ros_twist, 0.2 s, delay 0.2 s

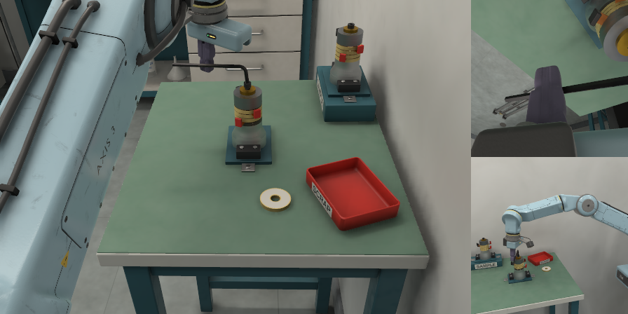R 752 -93 155, 9 7 -99, -49 -87 -10, 0. Camera 7 -191 504, 80 6 -60, 5 -100 -4

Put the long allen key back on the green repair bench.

twist: {linear: {x: -0.069, y: 0.000, z: 0.002}, angular: {x: -0.14, y: 0.08, z: 0.02}}
gripper: {position: 0.000}
